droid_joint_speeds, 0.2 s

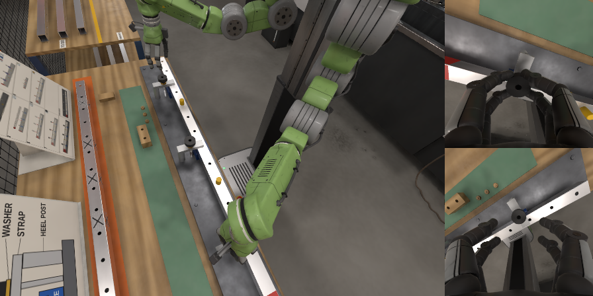R joints 20 -31 92 51 60 -147 160, 435 -325 199, 0 0 -100, -50 -86 0, 69, tips 19 -43 147, 18 43 146, -18 43 147, -18 -42 146. L joints 34 -15 74 41 136 125 -151, 437 436 108, -1 0 -100, 28 -96 0, 10, tips 21 10 144, 18 -16 145, -18 -18 146, -18 17 146. Torso joints 839. Base. Camera 560 503 752, -29 -48 -83, -91 41 8

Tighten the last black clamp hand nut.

[0.00, -0.01, 0.00, 0.00, 0.00, 0.00, 0.00, 0.45, 0.000, 0.000, 0.000, 0.000, 0.000, 0.000, 0.000, 0.000, 0.000, 0.000, 0.000, 0.000, 0.00, -0.02, 0.02, 0.01, 0.00, 0.00, -0.07, 0.93, 0.002, 0.137, 0.059, 0.000, -0.162, 0.085, 0.000, -0.176, 0.095, 0.000, 0.184, 0.102, 0.000, 0.000, 0.000, 0.00]
